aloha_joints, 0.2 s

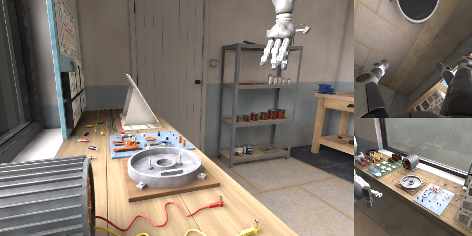R joints 73 16 44 112 -32 68 -105, 442 -266 304, -1 0 -100, 45 89 0, 120, tips 0 -75 176, 30 120 161, 0 68 178, -30 120 161. Torso joints 901. Base. Camera 645 795 286, 23 -95 -22, -97 -24 0
[1.278, 0.278, 0.767, 1.955, -0.555, 1.178, -1.829, 0.79, 0.000, -0.075, 0.176, 0.030, 0.120, 0.161, 0.000, 0.068, 0.178, -0.030, 0.120, 0.161, 0.901, 0.000, 0.000, 0.000]

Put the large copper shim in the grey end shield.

[1.146, 0.307, 0.719, 1.977, -0.549, 1.107, -1.428, 0.68, 0.000, -0.068, 0.176, 0.030, 0.124, 0.157, 0.000, 0.056, 0.178, -0.030, 0.124, 0.157, 0.901, 0.000, 0.000, 0.000]
